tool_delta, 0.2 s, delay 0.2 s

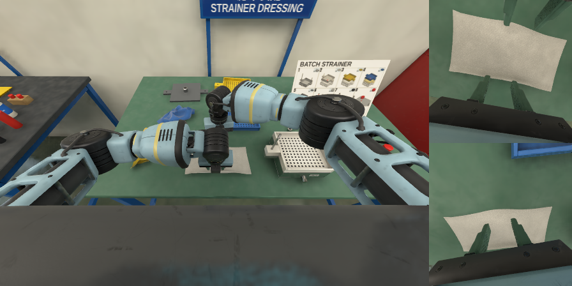R 17 516 375, 1 99 -16, 99 1 13, 45. L 4 516 252, 0 99 17, 100 0 0, 45. Base. Head 0 54. Camera 573, 0 81 58, 100 0 0

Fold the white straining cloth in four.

R501493508501499511500 L500512508500501494500 E500500
